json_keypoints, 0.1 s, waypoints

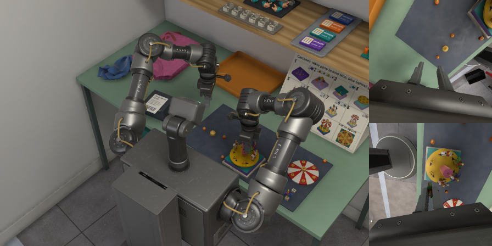R 435 -27 161, 0 -1 -100, 97 25 0, 11. L 570 265 158, 0 0 -100, -92 -39 0, 34. Base. Camera -653 -636 1566, 53 46 -71, 61 -79 -5
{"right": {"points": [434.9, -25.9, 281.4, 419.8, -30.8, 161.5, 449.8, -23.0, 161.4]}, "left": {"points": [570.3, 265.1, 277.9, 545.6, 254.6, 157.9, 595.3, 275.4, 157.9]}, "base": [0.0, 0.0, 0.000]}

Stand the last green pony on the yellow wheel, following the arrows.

{"right": {"points": [437.5, -13.3, 262.5, 424.4, -17.7, 142.5, 449.8, -8.4, 142.4]}, "left": {"points": [570.4, 264.5, 278.2, 545.8, 254.2, 158.2, 595.5, 274.9, 158.3]}}
